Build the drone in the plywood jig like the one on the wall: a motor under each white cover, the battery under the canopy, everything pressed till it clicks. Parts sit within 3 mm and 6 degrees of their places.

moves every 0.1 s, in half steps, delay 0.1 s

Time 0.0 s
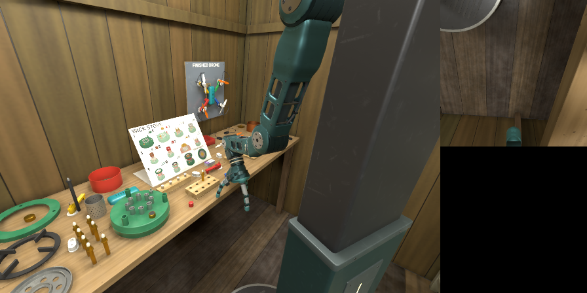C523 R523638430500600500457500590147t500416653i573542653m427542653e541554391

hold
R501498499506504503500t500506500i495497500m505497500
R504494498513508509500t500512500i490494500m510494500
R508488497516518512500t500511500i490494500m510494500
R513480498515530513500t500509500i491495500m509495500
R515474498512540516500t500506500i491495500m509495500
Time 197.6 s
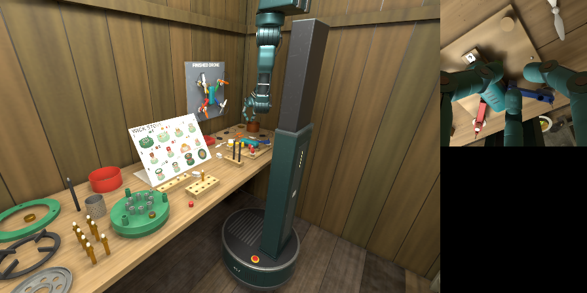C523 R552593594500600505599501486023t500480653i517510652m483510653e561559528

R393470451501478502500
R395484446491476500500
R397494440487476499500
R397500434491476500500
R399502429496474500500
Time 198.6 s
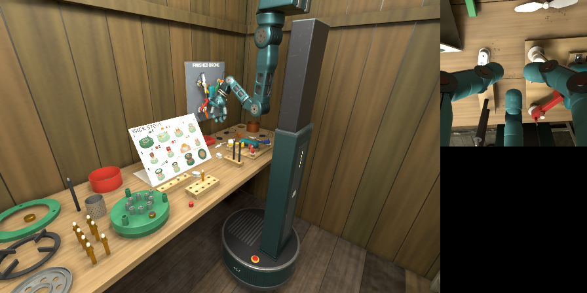C523 R497589557501600500595499532023t500480653i517510652m483510653e557559521

R413502416498478501500
R415502411498478501500
R418504407499480503500
R423508405499482503500
R428512401498482501500
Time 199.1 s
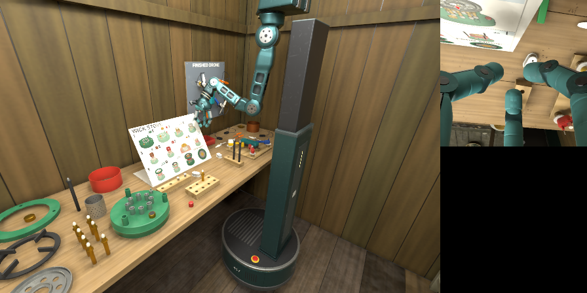C523 R475590532501600500587499550023t500480653i517510652m483510653e548559522

R433516398498482501500
R439522396499482503500
R446526393499484503500
R452530390498486501500
R460534389500486500500
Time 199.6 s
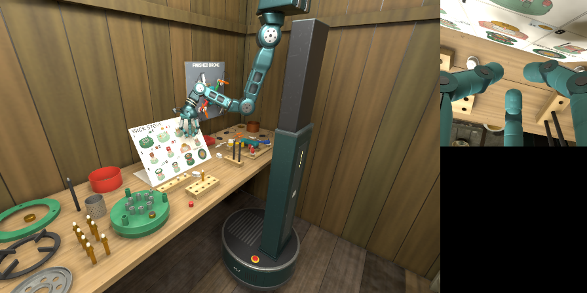C523 R459596502501600500577499563023t500480653i517510652m483510653e536556517

R466538388501486502500
R473544389499486503500
R480550391498488501500
R486554395498488501500
R491558401499488503500
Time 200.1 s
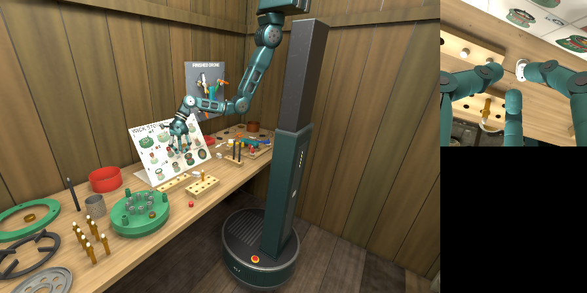C523 R453608472501600500569499573023t500480653i517510652m483510653e527552507

R496560417499490503500
R498560435498494501500
R499556459498496501500
R499548478
R500528491
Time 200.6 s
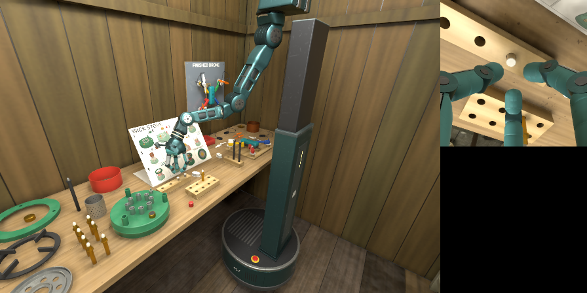C523 R453623456500600500564500577023t500480653i517510652m483510653e521548499

R499508498
hold
hold
hold
hold
R499518503
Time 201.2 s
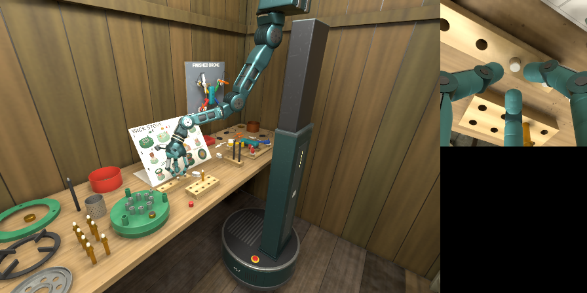C523 R453624456500600500564500577023t500480653i517510652m483510653e521547499

R499534503
R499534503
R498526501
R500516500
R500506500500498500500
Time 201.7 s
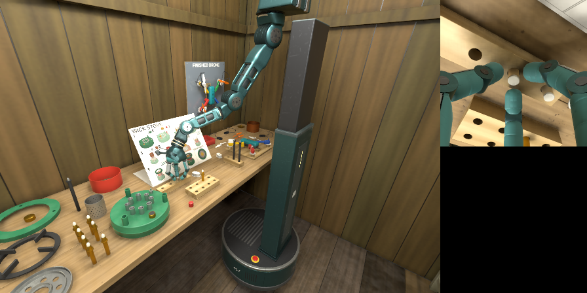C523 R453631456500600500564500577023t500480653i517510652m483510653e517545497

hold
Rt500503500i498499500m503498500
Rt500506500i496498500m505497500
Ri496498500
Rt500506500i496497500m505497500
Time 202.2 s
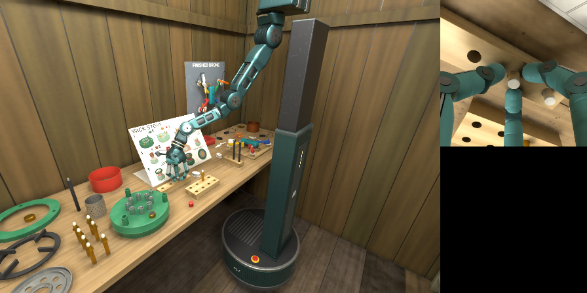C523 R453632456500600500564500577016t500484653i515509653m486508653e517545497

Rt500505500i495497500m505497500
Rt500505500m505497500
Rt500502499i498499499m502499499
Rt500505497i494497496m506496496
Rt500506496i492495495m508495495
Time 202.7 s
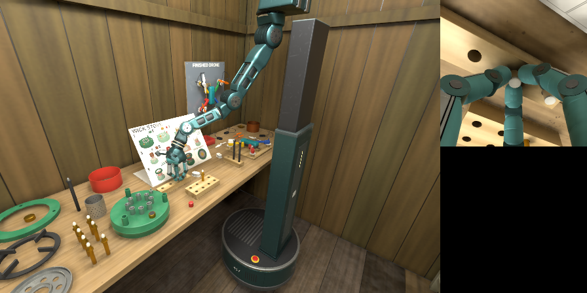C523 R453632456500600500564500577009t500488653i512507653m489506653e517545497

Ri493496496
Rm507496496
Rt500505498
hold
R500496500
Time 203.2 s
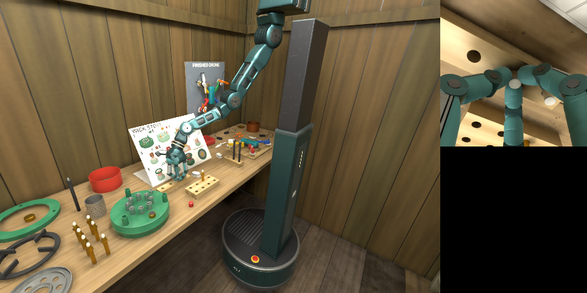C523 R453632456500600500564500577007t500489652i512507652m490506652e517545497

R500478500
R500458500
R501438506500502500500
R499422513500504500500
R495408533502508499500
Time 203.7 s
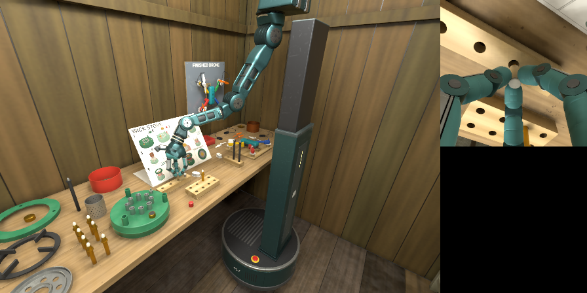C523 R453621457500600500564500576007t500489652i512507652m490506652e522549500

R492404552502512499500
R491410574499516498500
R493422593499522498500
R498434604502526499500
R503446610502526499500
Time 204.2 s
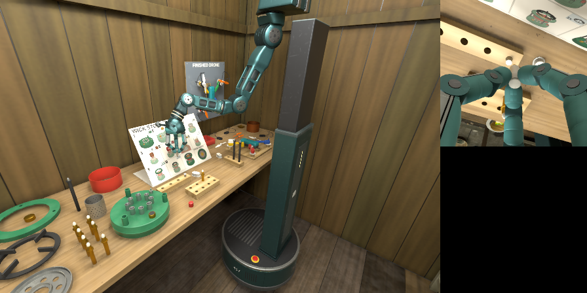C523 R451597476500600499576501565007t500489652i512507652m490506652e527552509

R509456614502528499500
R514462616502530499500
R520468616502530499500
R527472617500532500500
R535478615499532498500
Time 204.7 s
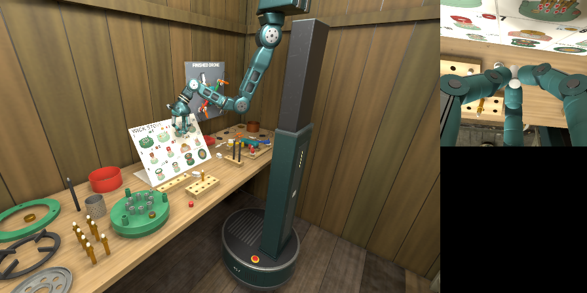C523 R455586507500600500591500542007t500489652i512507652m490506652e532555518

R544480614501534497500
R551484611502536499500
R558488608502536499500
R565490603502536499500
R572492599502536499500
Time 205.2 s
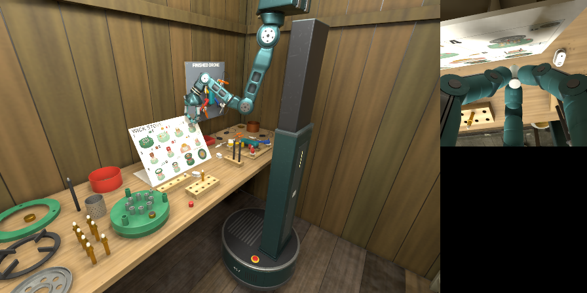C523 R469581538500600499599500510007t500489652i512507652m490506652e542557524

R579496594502538499500
R585498589502540499500
R589498583502542499500
R596500578501544497500
R600502569501544497500
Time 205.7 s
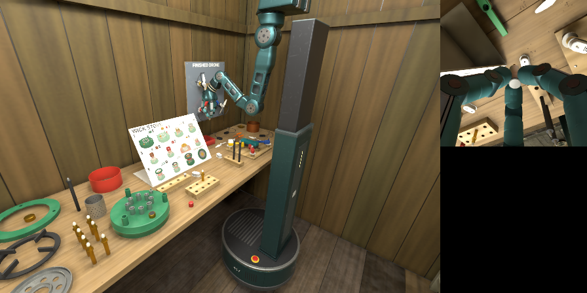C523 R492580562499600500596501472007t500489652i512507652m490506652e554559523

R604502563502546499500
R610500556502548499500
R613500549501550497500
R618502540501552497500
R618502531501552497500
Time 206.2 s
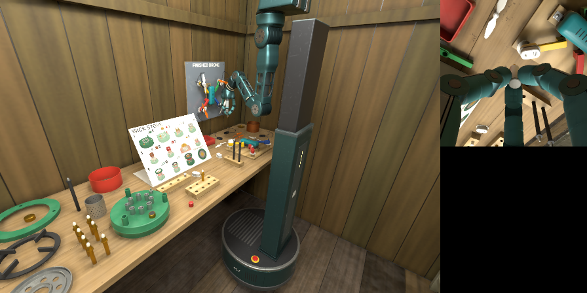C523 R522580577499600499574500433007t500489652i512507652m490506652e561559516

R621504521501554497500
R622508514501556497500
R622514503501556497500
R621524493501558497500
R615538482501556497500
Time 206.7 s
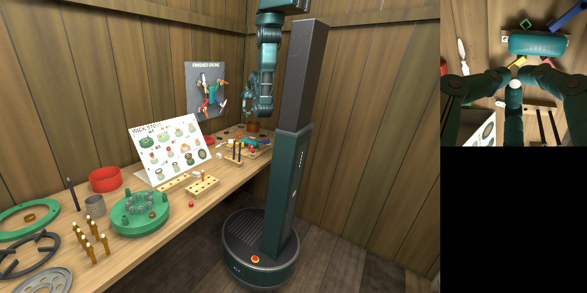C523 R555582581499600500531500405007t500489652i512507652m490506652e558559506

R605554476501554497500
R591572473501548497500
R572586475501538497500
R548590479501526497500
R528588485499516498500
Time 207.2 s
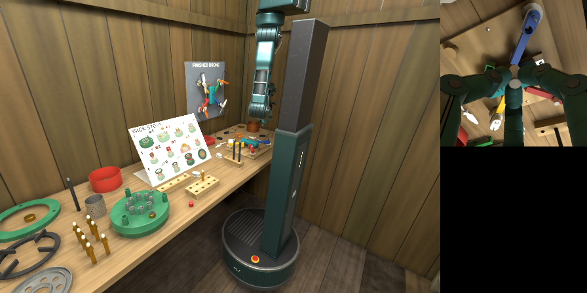C523 R579600574499600500487500401007t500489652i512507652m490506652e549556498

R515574494499508498500
R505556498
R502530499
R502510499
hold
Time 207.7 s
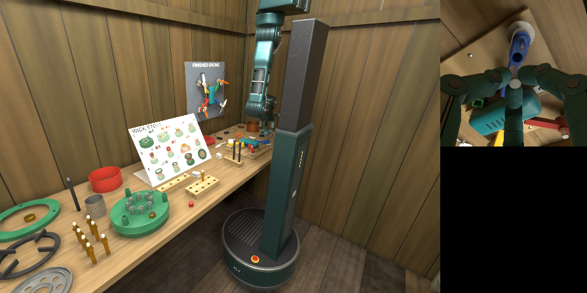C523 R582614572500600500482500402007t500489652i512507652m490506652e548556497

hold
R502512499
R503524497497500499500
R503524497
R502516499
